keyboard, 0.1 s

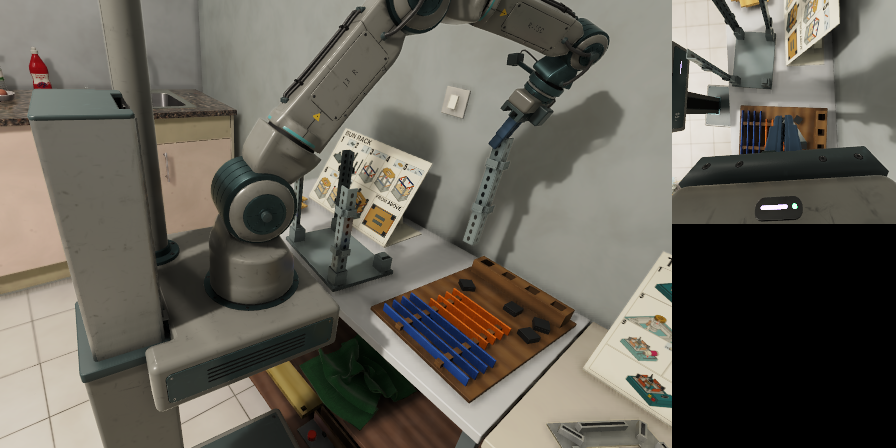R 379 184 810, -27 92 30, 75 1 66, 2. Base. Camera 604, 5 47 88, 99 -11 0

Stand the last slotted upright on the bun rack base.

> a12 w3 q4 x2
